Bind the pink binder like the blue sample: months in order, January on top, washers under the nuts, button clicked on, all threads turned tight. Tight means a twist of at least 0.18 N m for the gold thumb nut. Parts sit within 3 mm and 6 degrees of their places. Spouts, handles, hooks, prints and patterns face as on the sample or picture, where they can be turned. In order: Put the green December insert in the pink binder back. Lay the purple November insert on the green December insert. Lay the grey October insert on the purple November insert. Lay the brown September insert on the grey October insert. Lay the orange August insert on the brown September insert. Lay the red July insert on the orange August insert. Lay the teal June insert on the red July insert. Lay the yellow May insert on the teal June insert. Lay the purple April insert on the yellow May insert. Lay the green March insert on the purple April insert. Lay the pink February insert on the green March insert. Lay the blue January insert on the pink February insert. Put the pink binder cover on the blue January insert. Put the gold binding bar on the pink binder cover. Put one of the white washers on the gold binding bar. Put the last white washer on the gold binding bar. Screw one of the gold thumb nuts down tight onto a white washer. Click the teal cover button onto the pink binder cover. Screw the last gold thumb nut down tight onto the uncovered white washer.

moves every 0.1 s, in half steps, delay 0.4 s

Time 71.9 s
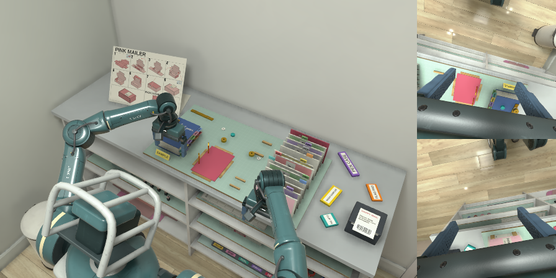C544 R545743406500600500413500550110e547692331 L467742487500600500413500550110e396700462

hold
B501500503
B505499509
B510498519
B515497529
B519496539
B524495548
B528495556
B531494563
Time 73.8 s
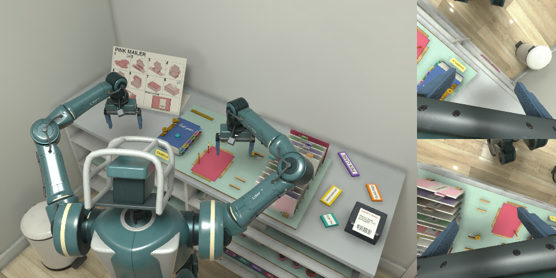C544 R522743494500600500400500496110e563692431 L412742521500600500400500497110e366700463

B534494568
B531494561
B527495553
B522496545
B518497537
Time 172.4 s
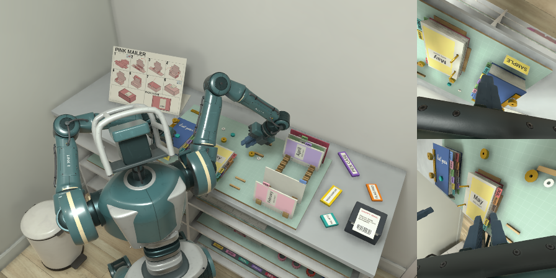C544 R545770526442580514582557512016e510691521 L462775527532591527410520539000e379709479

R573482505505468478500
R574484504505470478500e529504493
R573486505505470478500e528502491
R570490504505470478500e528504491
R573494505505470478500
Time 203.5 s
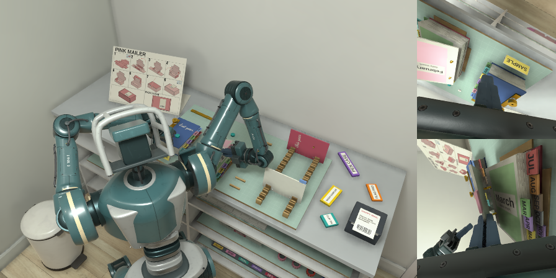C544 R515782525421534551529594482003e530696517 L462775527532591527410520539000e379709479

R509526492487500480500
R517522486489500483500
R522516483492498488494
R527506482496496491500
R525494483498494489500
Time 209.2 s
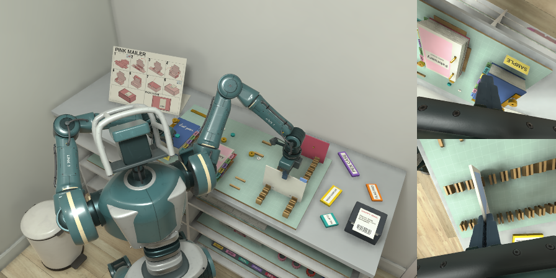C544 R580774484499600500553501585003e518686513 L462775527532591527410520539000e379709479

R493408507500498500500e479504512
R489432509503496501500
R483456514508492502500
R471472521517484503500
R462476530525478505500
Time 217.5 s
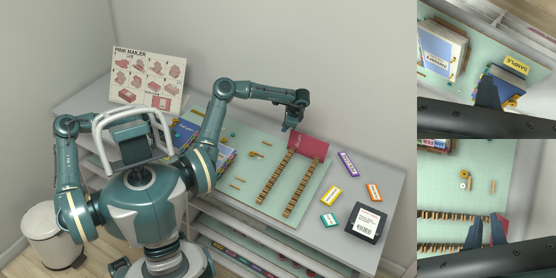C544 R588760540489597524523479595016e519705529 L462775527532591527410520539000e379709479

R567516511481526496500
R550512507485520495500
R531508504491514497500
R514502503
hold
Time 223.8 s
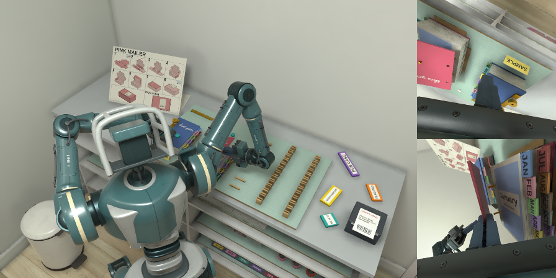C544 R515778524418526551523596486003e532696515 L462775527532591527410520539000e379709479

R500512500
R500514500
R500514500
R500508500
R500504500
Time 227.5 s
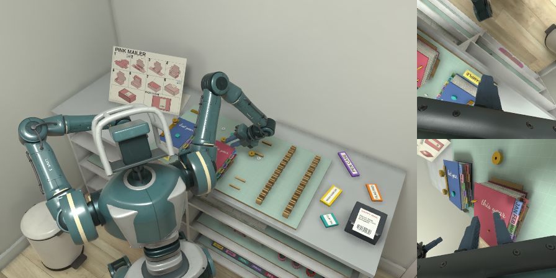C544 R526778538433571523573569499026e505689521 L426771508515598516402513512000e353699460

R517494558506470477500 L403508451486482512500e453508440
R518498560505470478500 L427506462489486509500e466508453
R521500561505472478500 L452504474492490506500e480504470
R522502562505472475500 L477502487
R520502563505470475500
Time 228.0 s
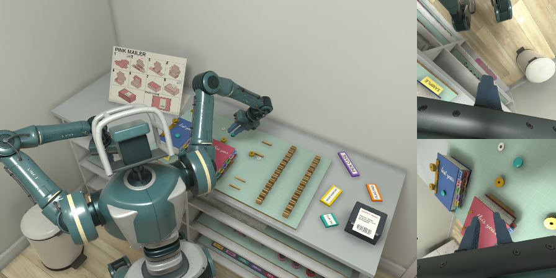C544 R530775551444582511582553521026e499691523 L401772495505600506400505494000e341699447

R519504562506470477500 L498500501
R521506561506470477500
R520506559506470477500
R518508560505470475500e502528518
R521510561505470475500
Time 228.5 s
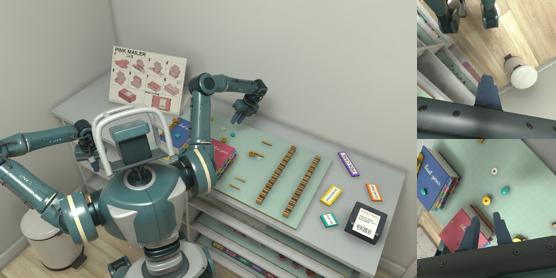C544 R535775569464593501582531548026e496699530 L390773488501600500401501486000e336701439

R522512562505470478500
R521512561505472478500
R517512556506474480500
R513510542505480485500
R509506528503486491500
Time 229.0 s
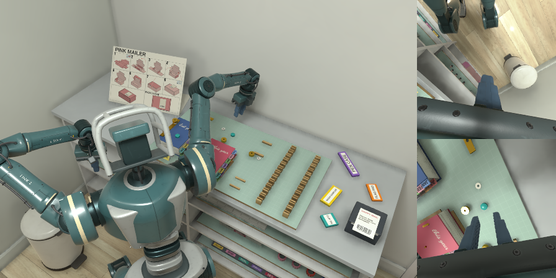C544 R540777585485599498570512571026e496708535 L390773488500600500401500486000e336701439

R504502514501494494500
hold
hold
hold
hold
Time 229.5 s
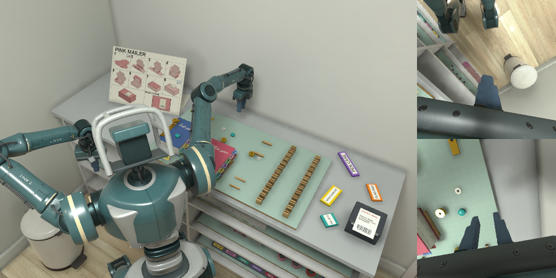C544 R543779596499600500556501583026e497715538 L390773488500600500401500486000e336701439

B502502500
B507506500
B514513500
B522520499
B529526499
B534530499
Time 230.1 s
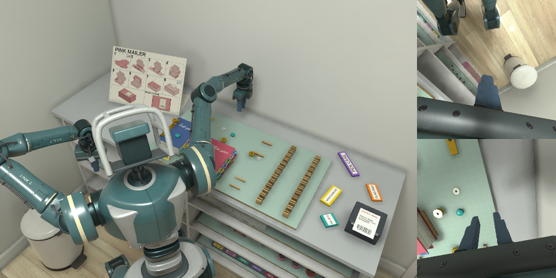C544 R543779597500600500556500583026e496715538 L390773489500600500401500486000e334701439

B538533500
B540535500
B539535500
B537533499
L502500499 B534530499
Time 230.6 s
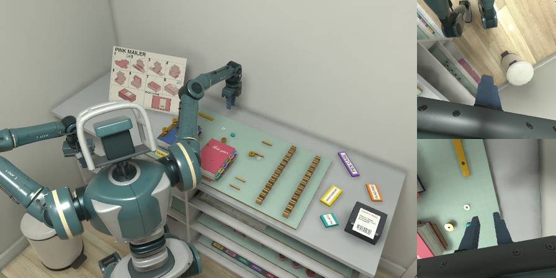C544 R526779603500600500556500583026e477715545 L372773495500600500401500486000e315701447

B530526499
B523521500
B516514500
B508507500
hold
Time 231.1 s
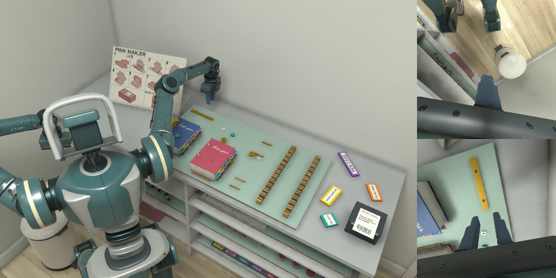C544 R501779612500600500556500583026e453715554 L348773505501600500401501486000e291701456

hold
hold
hold
hold
hold
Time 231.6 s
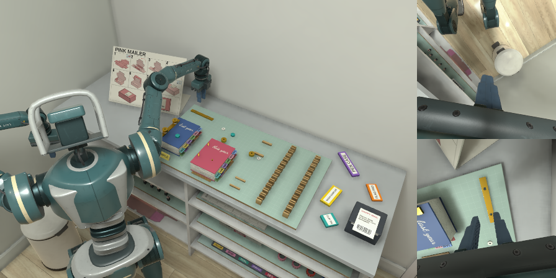C544 R494779615500600500556500583026e448715556 L340773507501600500401500487000e286701458

R500508500
R500520500
R500540500
R500556500
R500564500
R500560500e501522504
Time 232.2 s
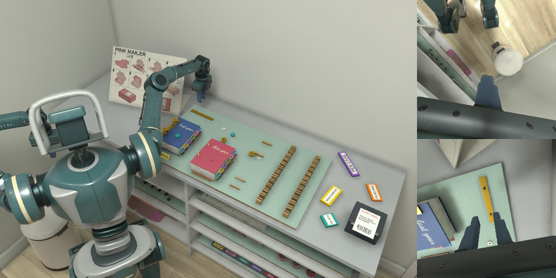C544 R494781615500600500556500583026e448716557 L340773507500600500401500487000e286701458

R500544500
R502528499
R500514500502500499500
hold
hold
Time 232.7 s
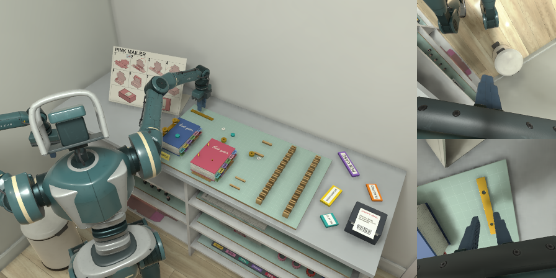C544 R494795615500600500556501583026e447723559 L340773507500600500401500487000e286701458

hold
hold
R501508502
R503520505
R503530505
R499532503
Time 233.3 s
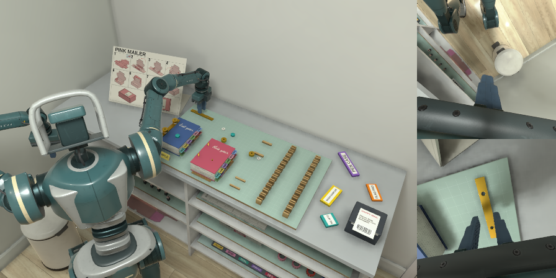C544 R494797615500600500556500583026e447723559 L340773507500600500401500487000e286701458

R498524501
R500516500502500499500
R502508499
hold
hold
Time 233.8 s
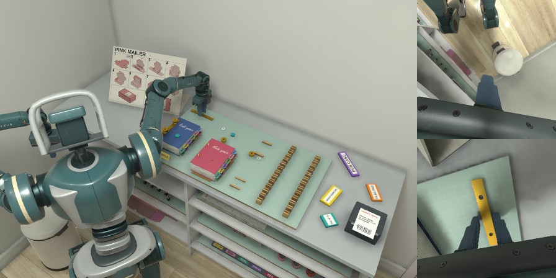C544 R494803616500600500556500583026e448728560 L340773507500600500401500487000e286701458

R499500503500500500474
hold
R500500500
hold
hold
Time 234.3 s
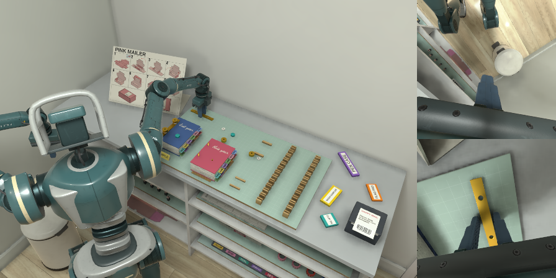C544 R494804616500600501556499583025e448728560 L340773507500600500401500487000e286701458

hold
R500476500
R500456500e500470493
R500456493500504500500
R500472481500510500500
R499476465500520500500
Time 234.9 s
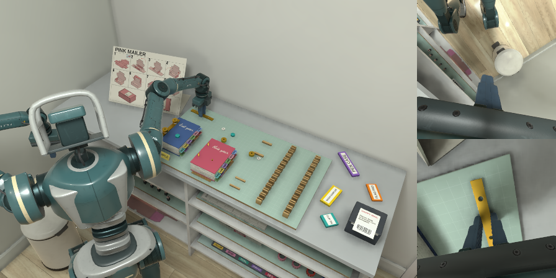C544 R494804616500600501556499583017e447727560 L340773507500600500401500487000e286701458

R498470449500530500500
R499466436498538501500
R498468432498540501500
R498470432498540501500e467458479
R498470432500540500500e469460478
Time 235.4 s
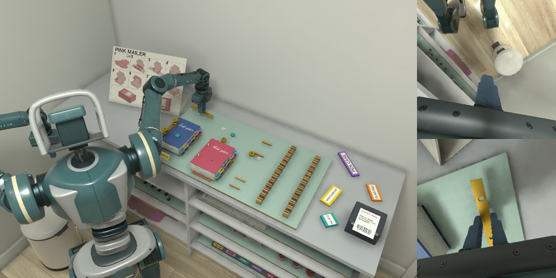C544 R494795610500600501565499576017e442718557 L340773507500600500401500487000e286701458

R498470432499540498500e470466479
R498472432497538499500
R498474432498538501500
R497476430498540501500
R497478430500540500500e476478482
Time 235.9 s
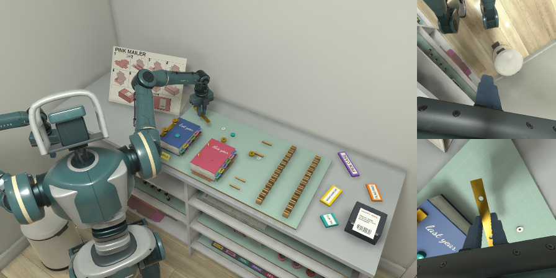C544 R494786593500600502588499548017e433708552 L340773507500600500401500487000e286701458

R498482432500540500500e479480483
R500486431498540501500e482484483
R499488429497540499500e481490486
R498492427499538498500e482490488
R498496427500538500500
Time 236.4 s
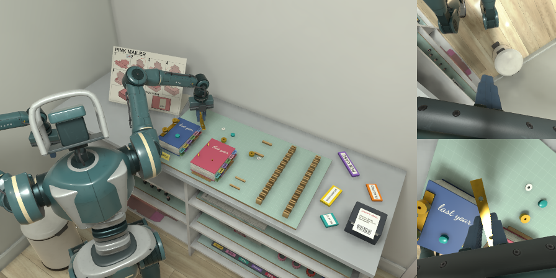C544 R494780574500600502599500514017e427702547 L340773507500600500401500487000e286700458

R499504426498540501500
R499512429498540501500
R498520432500538500500e501502502
R498522439500536500500e506500501
R499518455500528500500e507502503
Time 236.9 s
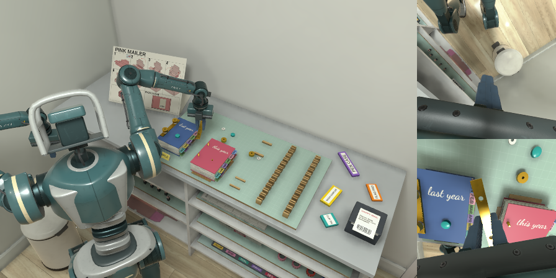C544 R494778555500600501597500477017e423699544 L340773507500600500401500487000e286701458

R499512469497516499500e505504504
R500506486497508499500
R499502496
hold
hold
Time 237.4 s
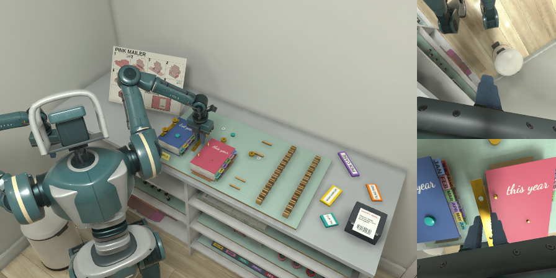C544 R494783540500600501586500449017e424700544 L340773507500600500401500487000e286701458

R503502498
R508504494
R515508490501500502500
R519508490
R513508491
R507506496
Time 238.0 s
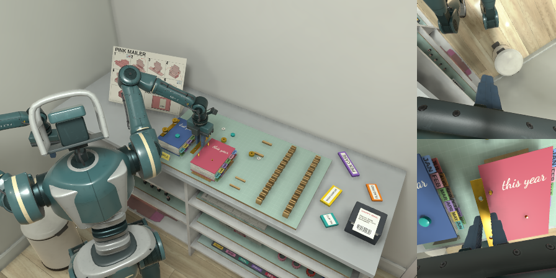C544 R494784538500600500585500447017e425700545 L340773507500600500401500487000e286701458

R502508499
R502512499
R500514500
R500510500
R500504500
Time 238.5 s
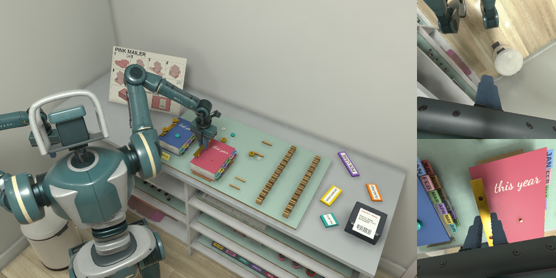C544 R497785536500600501585501447017e429700546 L340773507500600500401500487000e286701458

hold
hold
R500506500
R500510500
R500512500
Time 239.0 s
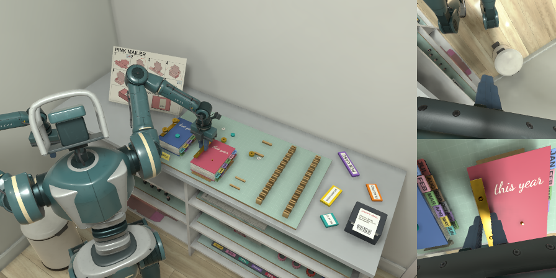C544 R498788536500600501585501447017e430701547 L340773507500600500401500487000e286701458

R500510500500498500510
R500506500500498500509
R500502500500500500500
hold
hold
hold
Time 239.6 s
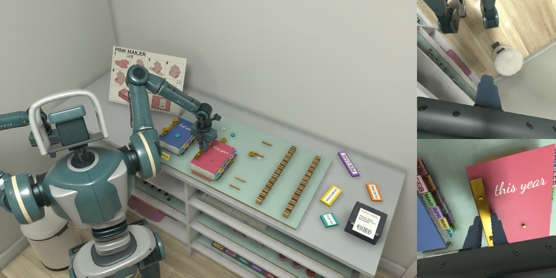C544 R498790536500600501585501448025e431702548 L340773507500600500401500487000e286701458

R500478500e493488490
R500458500500500500503e485482484
R501458504500498500500e486484485
R505472511500494500500e493492493
R516486532500486500500e506498501
R526494550500476500500
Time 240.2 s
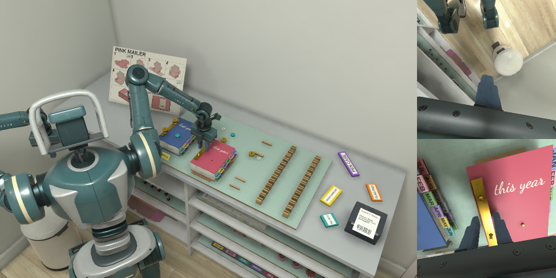C544 R498786536500600501585501447027e430700546 L340773507500600500401500487000e286701458

R533500569500468500500
R539504577500462500500
R539512582500460500500e542514516
R541518583500462500500e549516516
R542524582502462499500
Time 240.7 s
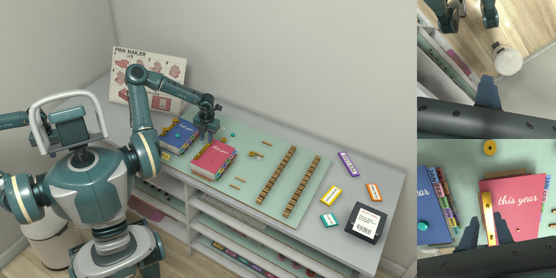C544 R502782546500600500592500462029e432700547 L340773507500600500401500487000e286701458

R541528581502462499500
R540532579503462501500
R538536576501462502500e558534515
R536538572500462500500e554536513
R532536567502464499500
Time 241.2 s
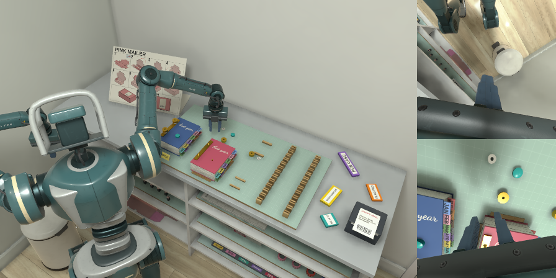C544 R512786566500600500600500493029e441704551 L340773507500600500401500487000e286701458

R525526548502474499500
R517518529502484499500
R507508514502492499500
hold
hold
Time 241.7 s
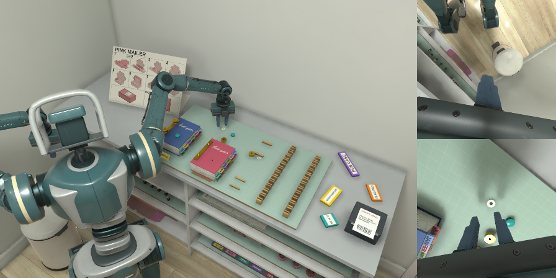C544 R521796586500600499596501528029e457716556 L340773507500600500401500487000e286701458

hold
R502510499
R502520499502500499500
R502530499
R502532499
R502528499e506510501
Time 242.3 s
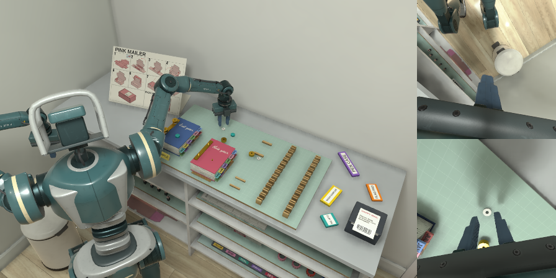C544 R522797588500600500595500532029e458718556 L340773507500600500401500487000e286701458

R500518500e504504499
R498508501e502500499
hold
hold
R500500500500500500471
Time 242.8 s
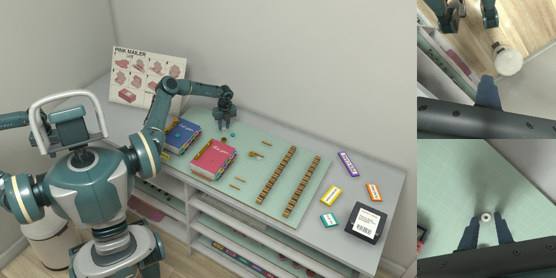C544 R522804588500600501595499532029e459721557 L340773507500600500401500487000e286701458

hold
hold
hold
hold
hold
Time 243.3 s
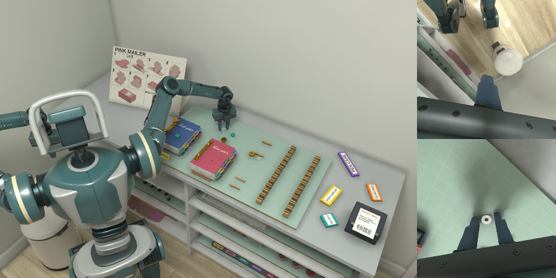C544 R522805588501600501595499532022e459721557 L340773507500600500401500487000e286701458

R500480500
R499462496500498500500
R493460486500492500500
R486470471500484500500
R479468454500474500500e473450484
R470460440500468500500e467438476
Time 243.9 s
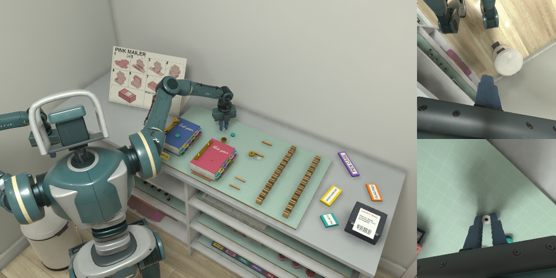C544 R522802588501600501595499532016e458719556 L340773507500600500401500487000e286701458

R468456433500464500500e464434471
R465454429499462498500e464436467
R468454430497462499500e466438463
R467458428498462501500
R467470428498462501500
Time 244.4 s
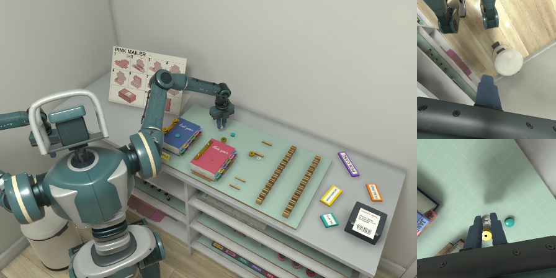C544 R517792577501600502586499550016e451705551 L340773507500600500401500487000e286701458

R465484429500464500500
R467498431500464500500e485458462
R470508436498466501500e495464463
R478508452497474499500e498476472
R485506469499484498500
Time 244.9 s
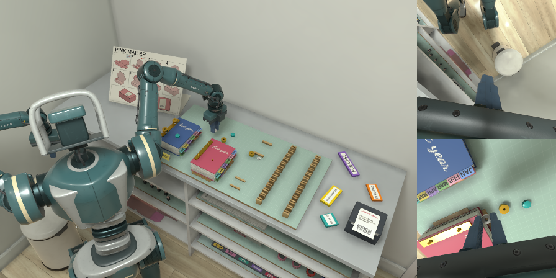C544 R509782558501600502564498577016e443690541 L340773507500600500401500487000e286701458

R493502486500494500500
hold
hold
hold
hold
